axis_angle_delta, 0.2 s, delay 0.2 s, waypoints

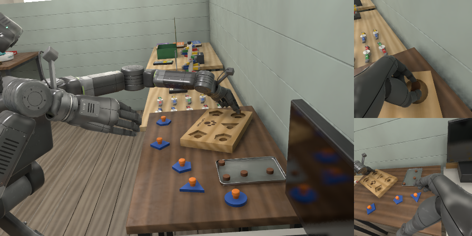R 461 -21 1096, -24 73 -64, 96 29 -2, 96, tips 15 -12 123, 21 106 124, 4 106 125, -13 107 122, -28 104 102. L 633 636 880, 55 10 -83, 17 -99 0, 7, tips 16 -31 124, 15 -63 125, 7 -43 69, -10 -41 61, -22 -40 55. Camera 878 -621 1377, -36 85 -38, 93 35 -8

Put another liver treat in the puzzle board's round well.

right position: 0.0 0.0 0.0; rotation: 0.73 -0.68 -0.03 0.1
left position: -0.1 0.0 -2.2; rotation: 0.52 -0.13 -0.84 0.3; gripper: 0.0; thumb: 0.0 -0.4 -0.1; index: 0.1 0.2 -0.1; middle: 0.0 0.0 0.0; ring: 0.0 0.0 0.0; little: 0.0 0.0 0.0
